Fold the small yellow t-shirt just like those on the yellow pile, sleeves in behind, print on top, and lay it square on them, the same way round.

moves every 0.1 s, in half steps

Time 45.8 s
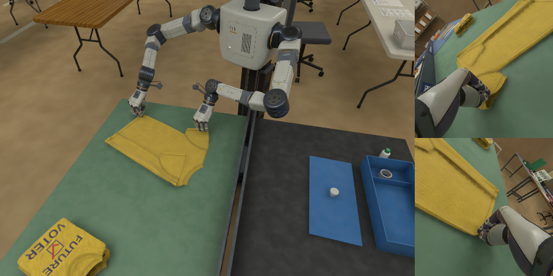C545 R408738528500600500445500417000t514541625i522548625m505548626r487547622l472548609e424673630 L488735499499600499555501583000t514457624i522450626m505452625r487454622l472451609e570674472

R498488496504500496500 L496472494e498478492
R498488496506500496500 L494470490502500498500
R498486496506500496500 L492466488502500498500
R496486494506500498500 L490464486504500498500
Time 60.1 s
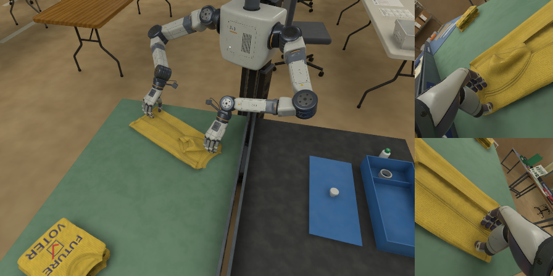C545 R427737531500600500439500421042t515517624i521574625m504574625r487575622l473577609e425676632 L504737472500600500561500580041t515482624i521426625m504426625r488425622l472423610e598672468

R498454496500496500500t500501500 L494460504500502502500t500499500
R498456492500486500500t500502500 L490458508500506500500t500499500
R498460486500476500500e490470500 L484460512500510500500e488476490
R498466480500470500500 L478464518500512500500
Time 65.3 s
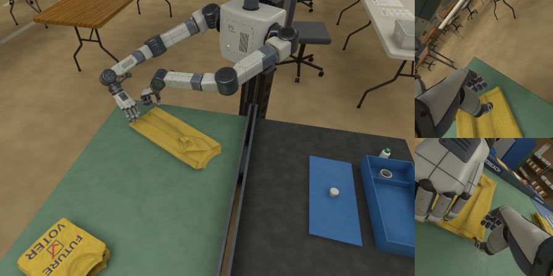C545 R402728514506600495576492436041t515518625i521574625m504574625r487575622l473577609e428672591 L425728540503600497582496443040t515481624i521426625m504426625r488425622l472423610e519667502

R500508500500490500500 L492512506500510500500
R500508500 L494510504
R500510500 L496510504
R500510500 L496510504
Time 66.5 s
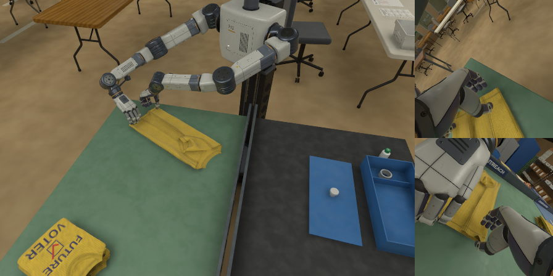C545 R402732514506600495579492439041t515518625i521574625m504574625r487575622l473577609e429672587 L423732541503600497579496439040t515481624i521426625m504426625r488425622l472423610e517669507

R500512500 L500512500
R500516500 L500516500
R500520500 L500520500
R500522500 L498522500
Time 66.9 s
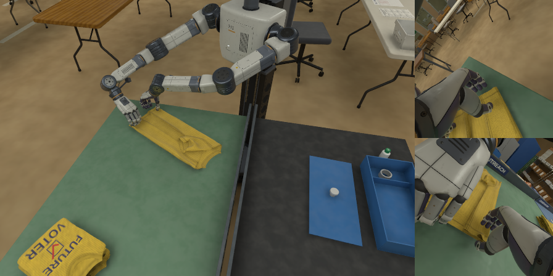C545 R402735514506600495579492439041t515518625i521574625m504574625r487575622l473577609e430673586 L423735541503600497579496439040t515481624i521426625m504426625r488425622l472423610e517671508

R500520500 L498520502
R498518502 L500518502
R498514500 L500514500
R500510500 L500510500
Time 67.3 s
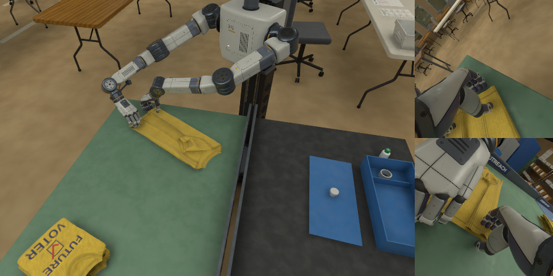C545 R402738514506600495579492439041t515518625i521574625m504574625r487575622l473577609e432673583 L423739541503600497579496439040t515481624i521426625m504426625r488425622l472423610e517673510

Rt500501500
R500506500
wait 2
Rt500502500
hold
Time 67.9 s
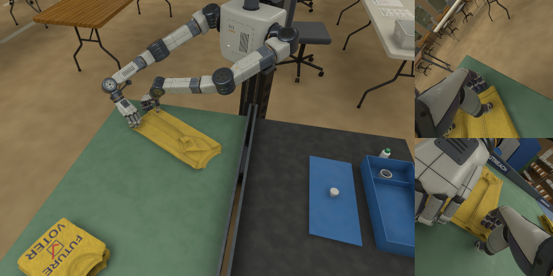C545 R402738514506600495579492439041t515518625i521574625m504574625r487575622l473577609e432673583 L423739541503600497579496439040t515481624i521426625m504426625r488425622l472423610e517673510

hold
Rm500501500 L498504498t501499500
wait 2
Li500499500
Rt500502499
Rt500503499
Rt500506500i500496500m500495500r500495500l500495500 L500504498t500495500i500504500m500505500r500505500l500503500
R502504498t500504500 L502504496
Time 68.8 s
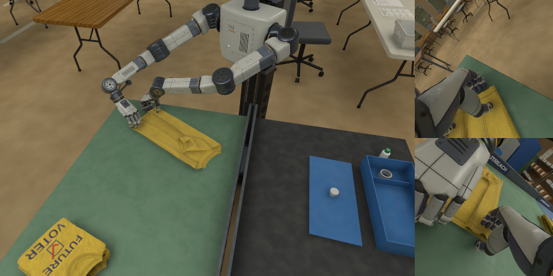C545 R402739514506600495579492439039t515520624i521574625m504574625r487574622l473576609e432673583 L423739541503600497579496439039t515481624i521426625m504427625r488426622l472424610e517673510

R504504498t500504500i500496500r500495500l500495500 L504504496i500505500r500505500l500503500
R504504496502500500500t500504500i500496500m500495500r500495500l500495500 L504504496t500496500i500504500m500505500r500505500l500504500
R504504498i500496500m500495500r500495500l500495500 L502504496t500496500i500504500r500505500l500504500
R504504498t500504500i500496500m500495500r500494500l500495500 L502504496502500502500t500496500i500504500m500505500r500505500l500504500
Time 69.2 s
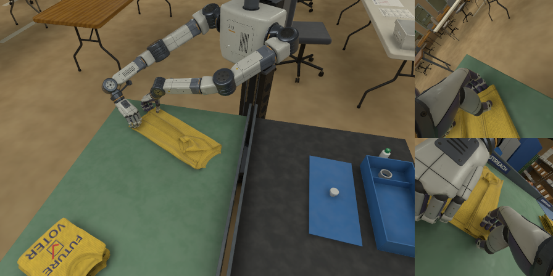C545 R402739513506600496579493439030t515524624i521569625m504569625r487568622l473570609e432674583 L424739541503600497579496439030t515477624i521431625m504432625r488432622l472428610e518673509

R502504498500500502500t500504500i500496500m500495500r500494500l500495500 L502504496t500496500i500504500m500505500r500505500l500505500
R502504498t500504500i500496500m500495500r500494500l500495500 L504504498t500496500i500504500m500505500r500505500l500505500
R502504498502500502500t500504500i500496500m500495500r500494500l500495500 L504504496t500495500i500505500m500505500r500505500l500506500
R502504498t500504500i500496500m500495500r500494500l500495500 Lt500495500i500505500m500505500r500505500l500506500
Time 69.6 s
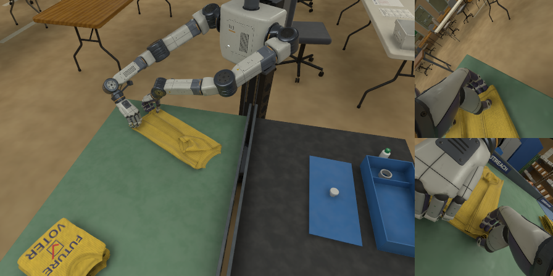C545 R403739513505600496579494439020t515528624i521564625m504563625r487560622l473563609e432674584 L424739540502600498579497439020t515473624i521437625m504438625r488439622l472435610e519674507

R502504498t500504500i500496500m500495500r500494500l500495500 L502504496t500495500i500505500m500505500r500505500l500506500
R502504498t500505500i500496500m500495500r500494500l500495500 L502504496t500495500i500505500m500506500r500505500l500506500
R502506498502500502500t499505500i500496500m500495500r500494500l500495500 L504506496502500502500t500494500i500505500m500506500r500505500l500506500
R502506498t499505500i500495500m500495500r500494500l500495500 Lt500494500i500505500m500506500r500506500l501506499
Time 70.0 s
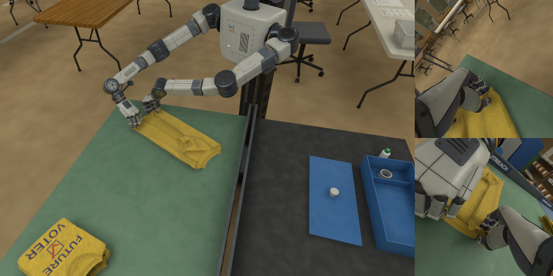C545 R404738512504600496579495439011t515533625i521559625m504558625r487553622l472557609e432674584 L425739539502600498579497439010t515469625i521443626m504444626r488445622l472442610e519674506

R502506498t500506500i500495500m500495500r500494499l500495500 L504506496t500493500i500506500m500506500r500506500l501507499
Rt500506500i500495500m500494500l500495500 L502506496t500492499i500506499m500507499r500506500l500506500
R500506500t500506500i500495500m500494500l500495500 L502506496t500491499i500507499m500507499
Rt500508499i500494499m500494499r500499500 Lt500496499i500507498r500503499l500503500
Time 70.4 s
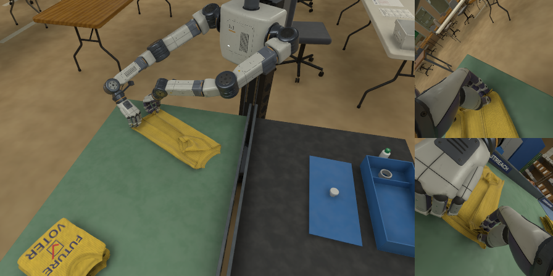C545 R405738511504600497579495439003t515536626i521555626m504554626r487547621l472551609e432675585 L426738539501600498579498439004t515466626i521446626m503448627r488451622l472450610e520674505

Ri500493499m500499499 Lt500494498m501504498
Rt500504499i500493499m500500499 Lt502477493i498511496m502509496
Rt501513496i499494498m500496498 Lt504462483i497518492m502513493
Rt503529488i498486494m501491496 Lt506452473i497525487m502516491
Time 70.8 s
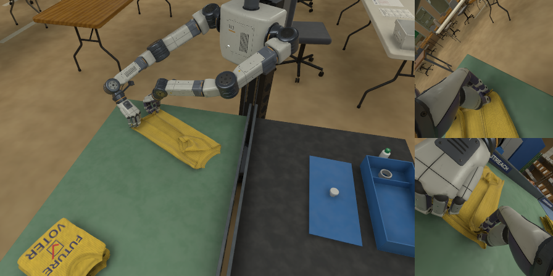C545 R405738511504600497579495439001t515537626i522552626m504553626r487547622l472549609e432675585 L426738539501600498579498439001t515465626i521448626m504449627r488453621l472451609e520674505

R498506502502500500500t506543477i497479489m501487494
R498504500t507545473i497476487m501486493 L500506500i496524487
R498500500502500502500 L500500498i497525487
R500492500e492492510 L502492498t507454474i497526487
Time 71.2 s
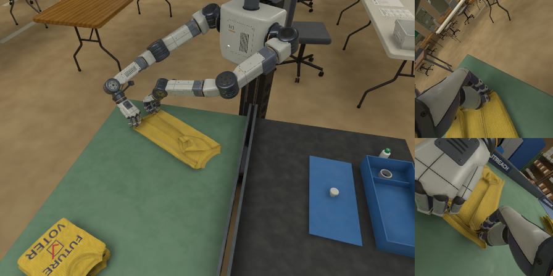C545 R405738511503600497579496439000t515540625i522552626m508552626r487547622l472549609e432674585 L426738539501600498579498439000t514463625i521447626m502449627r488453621l472451609e520674504

R502484498502500502500t506543474e492490514 L502484498502500502500
R504476496502500502500e492488514 L504476498
R506468494502500504500 L508468494502500502500i497528486
R508462492502500504500 L510460492
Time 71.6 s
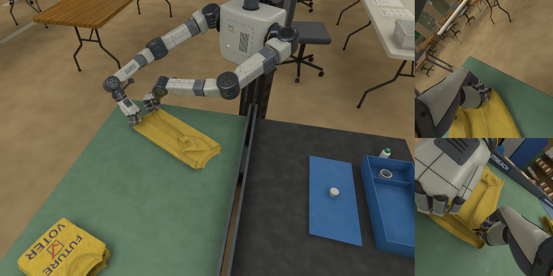C545 R405735511502600499579498439000t516540625i522552626m508552626r487547622l472549609e430672588 L426734538500600499579499439000t515461625i522446627m502449627r488453621l472451609e522673501

R512456492 L512456490
R516454488502500500500 L514454490
R518452486 L518452486
R520454484 L522454484e519474464
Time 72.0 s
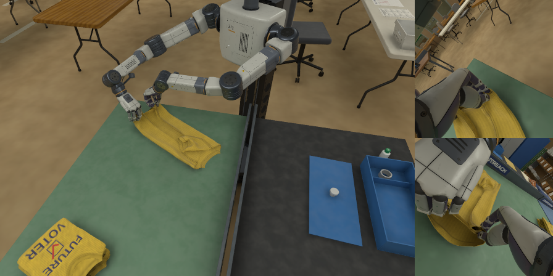C545 R408724509500600500579500439000t516540625i522552626m508552626r487547622l472549609e428670589 L429724536500600500579500439000t514461625i521446627m502449627r488453621l472451609e525668495

R522456484 L524460482e517474466
R522462484 L522464484
R520470484 L518470486
R516476486 L514476488
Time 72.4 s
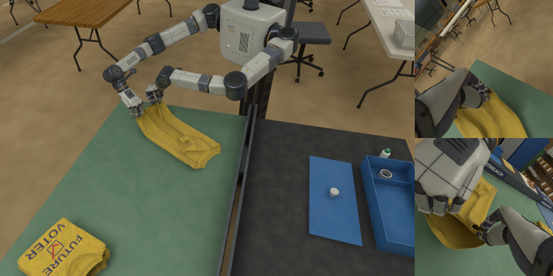C545 R413716505500600500579500439000t516540625i522552626m508552626r487547622l472549609e427667589 L434716532500600500579500439000t514460625i521446627m502449627r488453621l472451609e528664488

R514480488 L512482490
R510486492 L510488492
hold
hold
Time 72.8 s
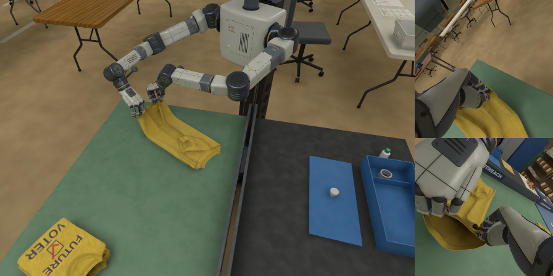C545 R415713504500600500579500439000t516540625i522552626m508552626r487547622l472549609e427666589 L436714531500600500579500439000t514460625i521446627m502449627r488453621l472451609e530663486

hold
hold
R496504504 L496504502
R492508506 L492508506
R488514510 L488514510
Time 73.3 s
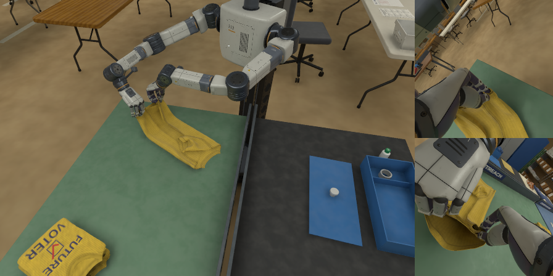C545 R414714504500600500579500439000t516540625i522552626m508552626r487547622l472549609e427667589 L435714531500600500579500439000t514460625i521446627m502449627r488453621l472451609e529663487

R486520510 L486518512i497529486
R482526514 L484524512
R480530514 L480530514
R478536516 L478538518t507456474
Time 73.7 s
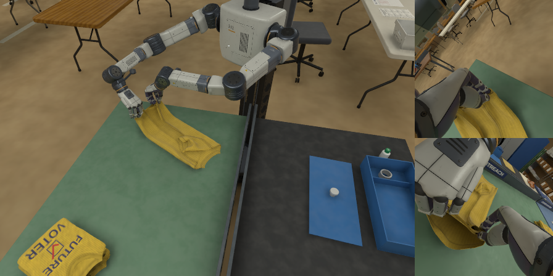C545 R411719507500600500579500439000t516540625i522552626m508552626r487547622l472549609e427668589 L432719534500600500579500439000t514461625i522447626m502449627r488453621l472451609e526666491

R476540518 L476542518
R478542518 L478542518
R480542516 L480542516
R482540514 L482540514
